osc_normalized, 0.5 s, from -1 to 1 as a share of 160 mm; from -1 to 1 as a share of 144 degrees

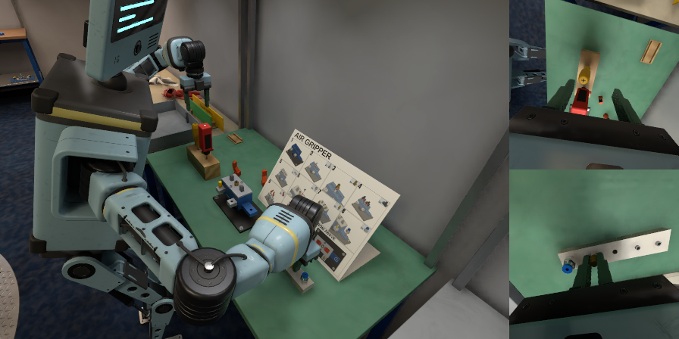R 468 -410 891, 0 1 -100, -22 98 1, 12. L 346 259 1116, 0 0 -100, 98 21 0, 69. Base. Camera 165 -822 1578, 31 75 -58, 93 -36 3

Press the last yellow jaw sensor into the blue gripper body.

[-0.003, 0.004, 0.098, 0.000, 0.000, 0.000, 1.00, 0.000, 0.000, 0.000, 0.000, 0.000, 0.000, -0.26, 0.000, 0.000, 0.000]
